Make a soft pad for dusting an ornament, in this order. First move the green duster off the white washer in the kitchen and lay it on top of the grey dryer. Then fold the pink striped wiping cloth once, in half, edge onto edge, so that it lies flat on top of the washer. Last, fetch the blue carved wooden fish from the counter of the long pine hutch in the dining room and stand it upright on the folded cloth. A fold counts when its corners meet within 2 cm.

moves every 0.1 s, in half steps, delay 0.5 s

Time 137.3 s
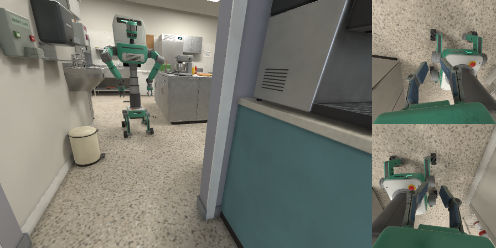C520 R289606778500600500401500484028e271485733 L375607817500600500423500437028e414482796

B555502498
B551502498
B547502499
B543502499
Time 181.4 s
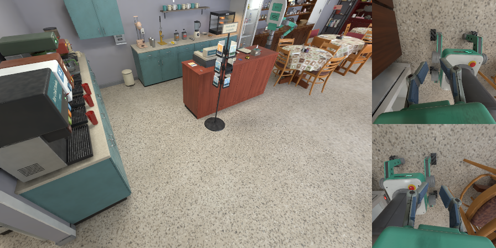C543 R999856999500600500529500404028e999735999 L999856999500600500573500432028e999732999

B526496506
B533495507
B539494508
B544493509
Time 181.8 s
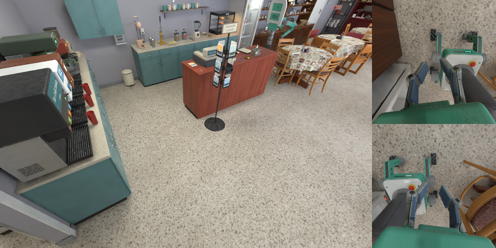C543 R999856999500600500529500404028e999735999 L999856999500600500573500432028e999732999

B549493510
B554492512
B558492513
B562491514
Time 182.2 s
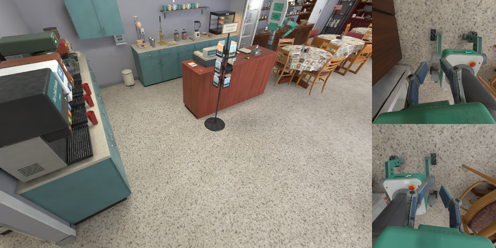C543 R999856999500600500531500405028e999735999 L999856999500600500574500433028e999732999

B566491514
B569490514
B571490515
B572489516
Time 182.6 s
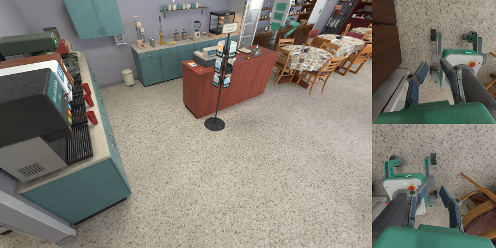C543 R999856999500600500533500406028e999735999 L999856999500600500576500435028e999732999

B574489516
B575489516
B575489516
B575489516
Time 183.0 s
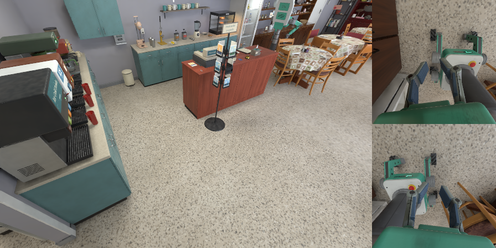C543 R999856999500600500537500407028e999735999 L999856999500600500579500438028e999732999

B574490516
B573490516
B571490515
B568490515
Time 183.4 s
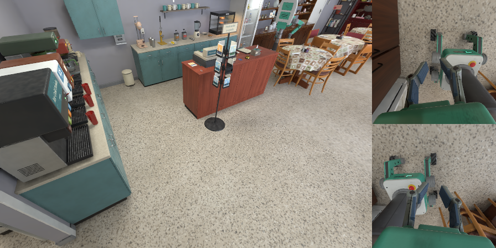C543 R999856999500600500542500409028e999735999 L999856999500600500582500443028e999732999

B566491514
B562491513
B558491512
B553492512
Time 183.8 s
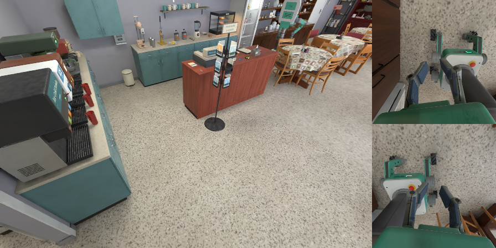C543 R999856999500600500546500411028e999735999 L999856999500600500584500447028e999732999

B549493511
B544494509
B538494508
B532495507
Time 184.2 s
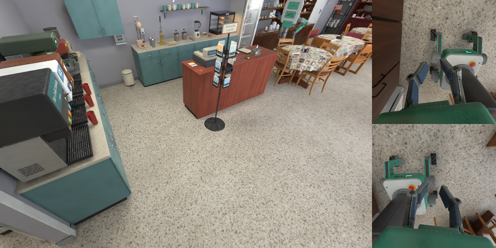C543 R999856999500600500549500413028e999735999 L999856999500600500586500450028e999732999

B526496506
B520497505
B514498503
B507499501
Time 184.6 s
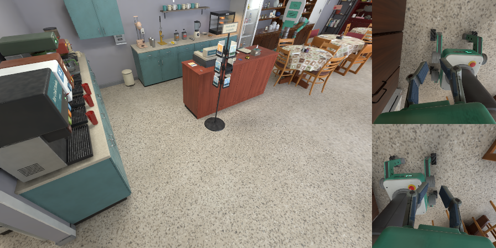C543 R999856999500600500552500415028e999735999 L999856999500600500588500453028e999732999

hold
hold
B501500500
B504499500
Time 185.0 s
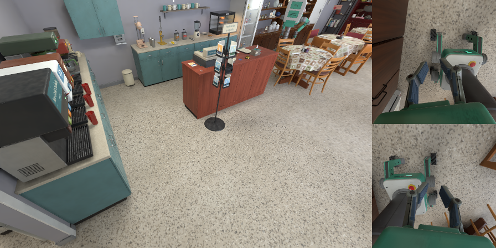C543 R999856999500600500554500416028e999735999 L999856999500600500589500454028e999732999

B511498499
B519497499
B527496498
B534495498
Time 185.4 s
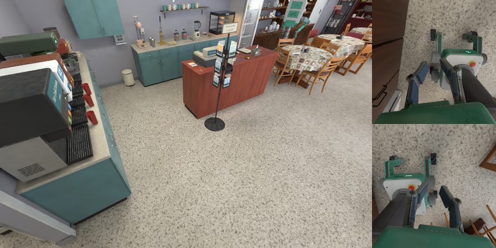C543 R999856999500600500554500416028e999735999 L999856999500600500589500454028e999732999

B541494497
B548493497
B554492497
B559492497
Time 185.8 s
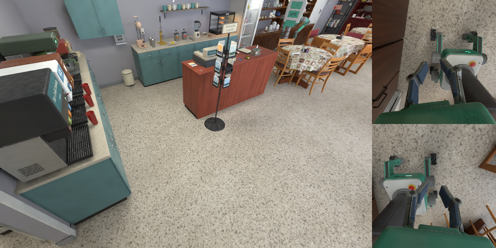C543 R999856999500600500554500416028e999735999 L999856999500600500589500454028e999732999

B563491496
B567490496
B570489496
B572489495
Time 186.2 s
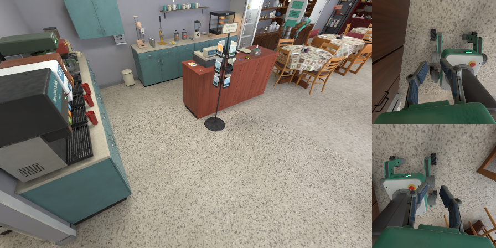C543 R999856999500600500553500415028e999735999 L999856999500600500588500453028e999732999

B573489495
B573489495
B573489496
B571489496
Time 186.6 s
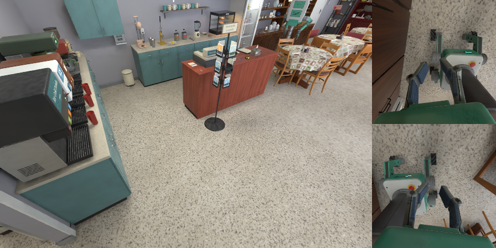C543 R999856999500600500552500415028e999735999 L999856999500600500588500452028e999732999

B569490496
B566490496
B561491496
B556492496
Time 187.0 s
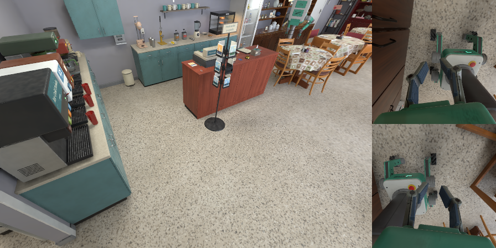C543 R999856999500600500551500414028e999735999 L999856999500600500587500451028e999732999

B551493496
B545493497
B538494498
B531495498
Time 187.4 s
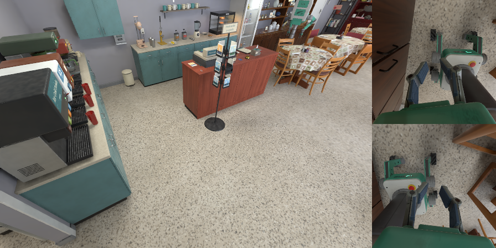C543 R999856999500600500550500413028e999735999 L999856999500600500587500450028e999732999

B523496498
B516498499
B508499500
hold
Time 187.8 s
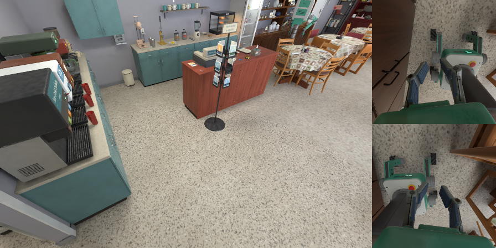C543 R999856999500600500549500413028e999735999 L999856999500600500586500449028e999732999

hold
hold
hold
L504488501501500501507
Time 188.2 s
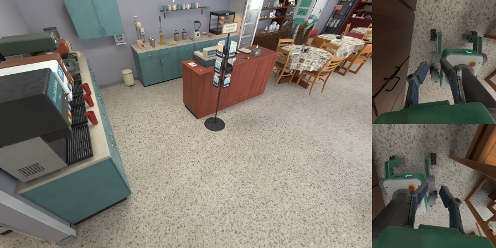C543 R999856999500600500548500413028e999735999 L999856999500600500586500449028e999732999

L509474503506500503515
L516452507510498504500
L523436511513498507523
L531420513517498508500
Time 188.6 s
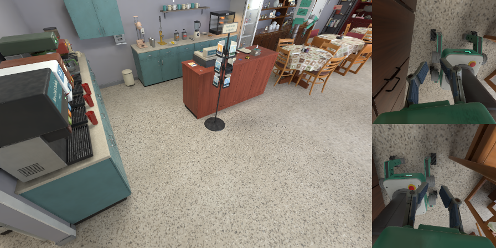C543 R999856999500600500548500413028e999735999 L999856999500600500586500449028e999732999

L534410516520498511507
L536404518523496511500e535394445
L537402516523496511508e516398463
L536404518520496511500e497414483
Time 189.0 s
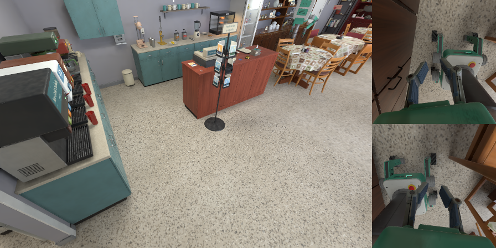C543 R999856999500600500549500413028e999735999 L999851999498600504586503449036e999727999

L536404518520498511507e492416482
L536406520520498511500e492418473
L533408523522496512506e492424470
L528420538523496511500e488438480
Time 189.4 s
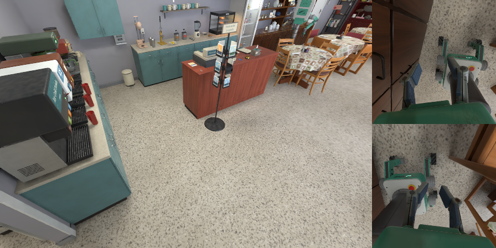C543 R999856999500600500549500413028e999735999 L999833999491598517586516452059e999705999

L521434553523496511506
L515452575523496511500
L508464590524496512507
L502474599524498512500e492496512
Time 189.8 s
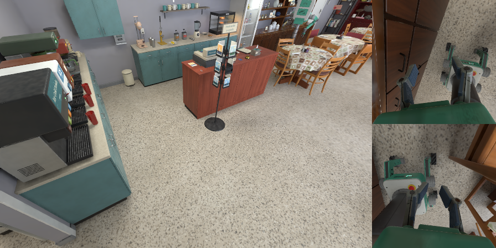C543 R999856999500600500549500413028e999735999 L999814999483594531586529457074e999687999

L501476603524498512506e493502513
L501476603524496512500e496504510
L501476603526496511507e500506506
L500476602526498511500e502510507
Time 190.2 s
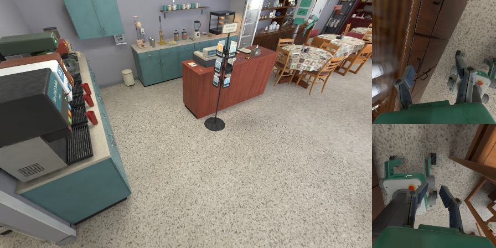C543 R999856999500600500549500413028e999735999 L999799999475586545584543466086e999676999

L500476602524498512506e503516508
L501476603524496512500e503522511
L501476603526496511503e505526513
L498480600526498511500e507532513
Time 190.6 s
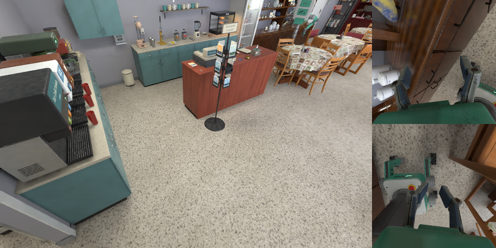C543 R999856999500600500549500413028e999735999 L999795999466574558580555476099e999675999

L495482598526498511500e509538511
L489492589527498512500e513550510
L482502582529498513500e514562511
L478512567527498512500e514570511
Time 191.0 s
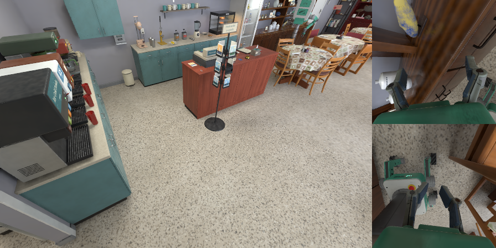C543 R999856999500600500549500413028e999735999 L999790999458560569575565489113e999677999

L474518553523498511500
L478516534517500508500
L484510520513500507500
L492504509
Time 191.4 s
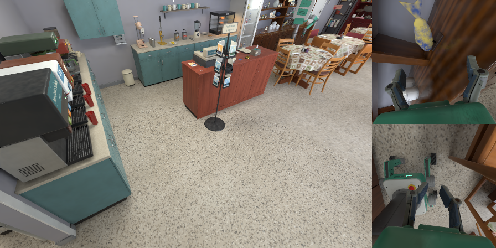C543 R999856999500600500549500413028e999735999 L999787999452542577569572503116e999685999

L496500502503500500500
hold
hold
L493500507
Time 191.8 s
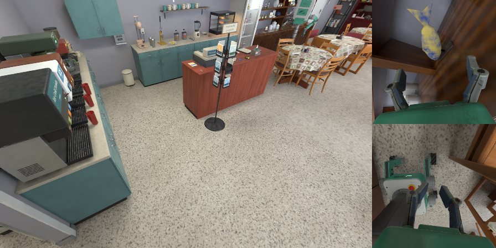C543 R999856999500600500548500413028e999735999 L999791999447524582562577517116e999699999

L486502517
L474506533
L464510546
L455512559e474518539
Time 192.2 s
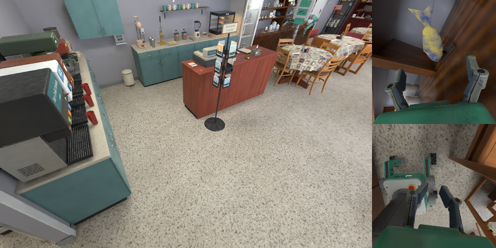C543 R999856999500600500548500413028e999735999 L999791999447522582561577519116e999699999

L451514566e469522545
L449516568
L453516563499500499500
L459510555
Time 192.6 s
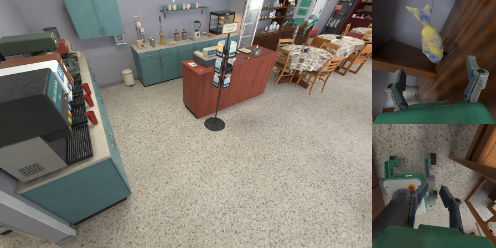C543 R999856999500600500549500413028e999735999 L999793999447522582561577519116e999701999

L463508550
L467508546
L468508542e477528527
L474508536e477524525
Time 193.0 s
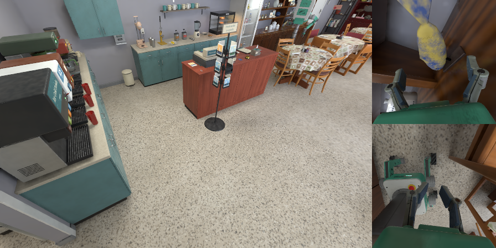C543 R999856999500600500549500413028e999735999 L999796999447522582561577519116e999705999

L478504532
L484504520
L490498513
L496498504
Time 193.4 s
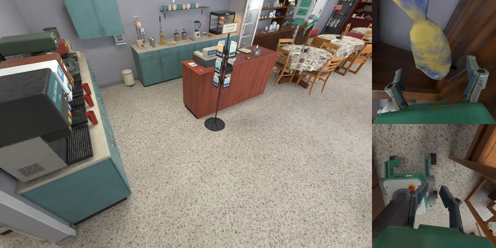C543 R999856999500600500548500413028e999735999 L999799999447522582561577519116e999710999

hold
hold
L500496497500500500486
hold
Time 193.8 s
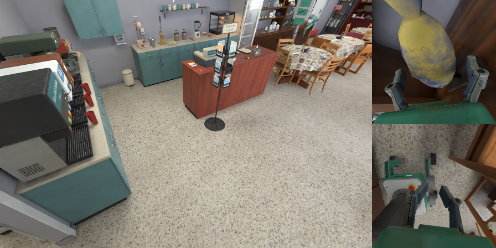C543 R999856999500600500549500413028e999735999 L999801999447523582562576519116e999712999

hold
hold
hold
hold
L500494497500500500486
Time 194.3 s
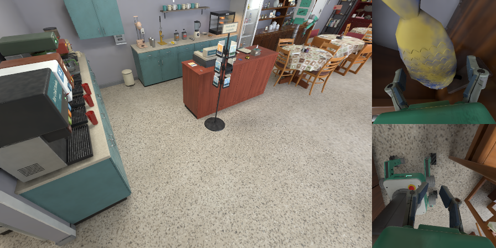C543 R999856999500600500549500413028e999735999 L999801999447523582562576519115e999712999

hold
hold
hold
L500496497501500501460
L500496497501500501460
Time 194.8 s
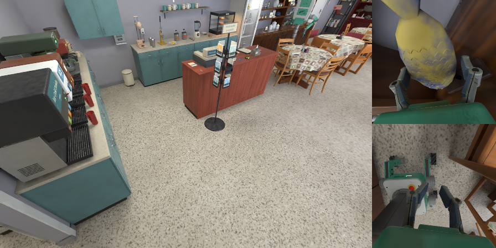C543 R999856999500600500549500413028e999735999 L999801999447523582562576519098e999712999

L500498497500500500490
L499498499500500500490
L499498499500500500490
hold
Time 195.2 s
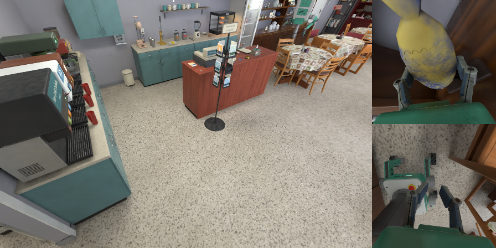C543 R999856999500600500549500413028e999735999 L999801999447523582562577519084e999712999

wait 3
L500492497
L500484494
L503472489
L504462482
L509458467500504500500
L513460452500506500500e516456480
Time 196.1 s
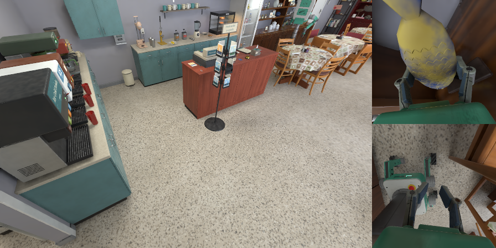C543 R999856999500600500548500413028e999735999 L999801999447522582561577519083e999712999

L520466433500508500500e521456473
L524470423501508501500e526460464
L526472417501510501500e532468458
L528474416501510501500e531470455
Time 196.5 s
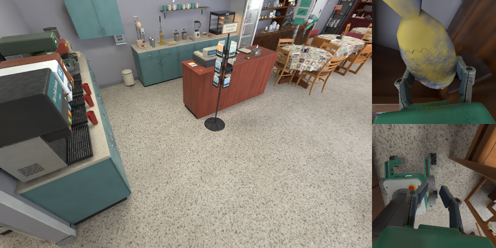C543 R999856999500600500548500413028e999735999 L999796999447523582562577519083e999705999

L531476419500514500500e530472454
L532476423501520499500e528470450
L536476427500526500500e520474458
L539476433500530500500e507476479
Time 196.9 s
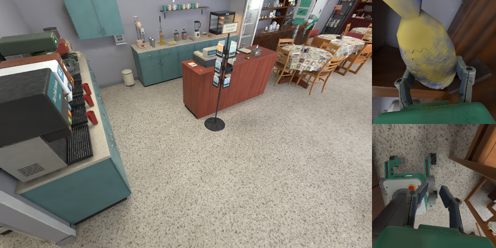C543 R999856999500600500549500413028e999735999 L999790999452523585563577515083e999697999

L544476437500532500500e500478489
L545478438500534500500e497478492
L545478438500536500500e497482492
L545476438501538499500e496484496
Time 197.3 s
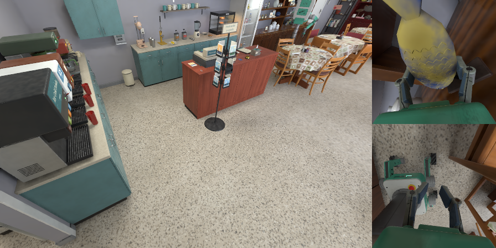C543 R999856999500600500549500413028e999735999 L999785999464523591564576506083e999689999

L545476438501536499500e496486499
L545478438501536501500e493488504
L545476438501536501500e500488492
L544478440501538499500e507488481
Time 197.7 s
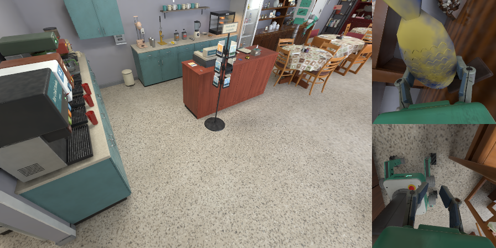C543 R999856999500600500549500413028e999735999 L999781999487523596564577490083e999683999

L545478438501538499500e503488489
L547476437500536500500e498488493
L545476438500536500500e504484482
L544478437500538500500e510484466
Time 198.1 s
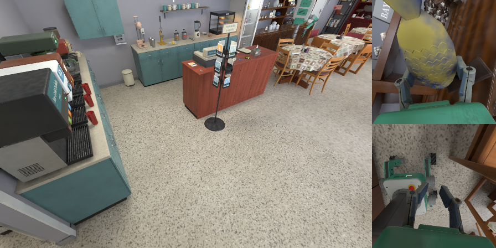C543 R999856999500600500548500413028e999735999 L999777999513523597559577474083e999679999

L542478435500536500500e506486473
L544478437500536500500e496486493
L540478444500532500500e493486499
L531482453501528499500e498488490
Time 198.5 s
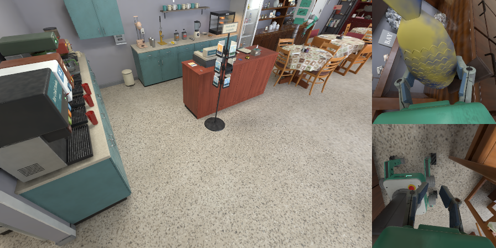C543 R999856999500600500548500413028e999735999 L999773999535522591552577461083e999677999

L523486467501520499500
L514490477500514500500
L505492489
hold
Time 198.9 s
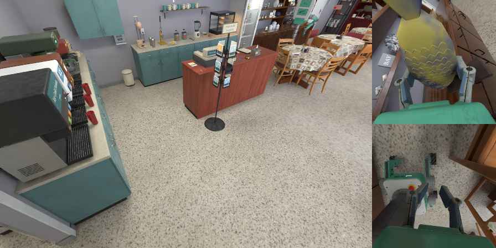C543 R999856999500600500549500413028e999735999 L999768999560523577538577448083e999673999

hold
hold
hold
hold
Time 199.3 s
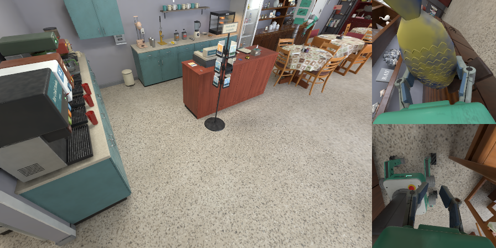C543 R999856999500600500549500413028e999735999 L999766999569522568531577444083e999671999

L496498502
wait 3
B499500500
B494500498
B487500496
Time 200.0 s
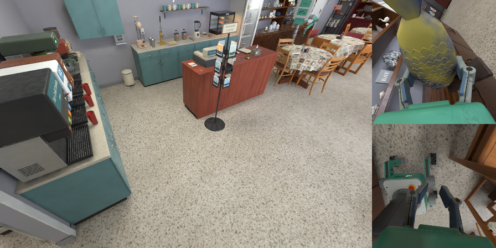C543 R999856999500600500549500413028e999735999 L999766999569522568531577444083e999671999

B480499494
B473499492
B466499490
B460499488
B455499487
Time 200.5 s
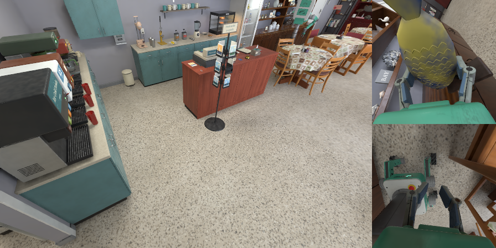C543 R999856999500600500548500412028e999735999 L999766999570523568530577443083e999671999

B449499485
B444499483
B440499482
B435499481
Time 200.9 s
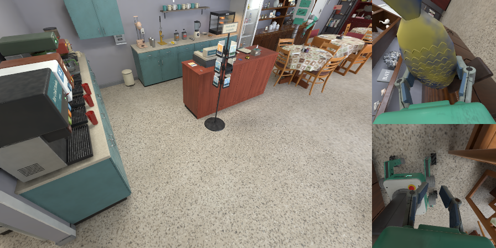C543 R999856999500600500546500411028e999735999 L999766999571523566529577443083e999671999

B432499480
B429499479
B427499479
B426499478
